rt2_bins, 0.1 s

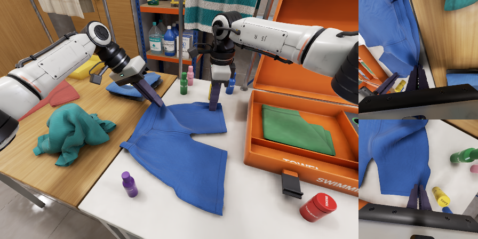R 613 -169 815, 0 0 -100, 98 -18 0, 6. L 625 26 834, 1 -55 -84, 53 71 -46, 3. Base. Head -5 42. Camera 153 -7 1177, 74 -7 -67, -9 -100 0

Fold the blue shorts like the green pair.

0 128 128 128 128 128 128 255 128 128 128 128 128 128 255 128 128 128 128 128
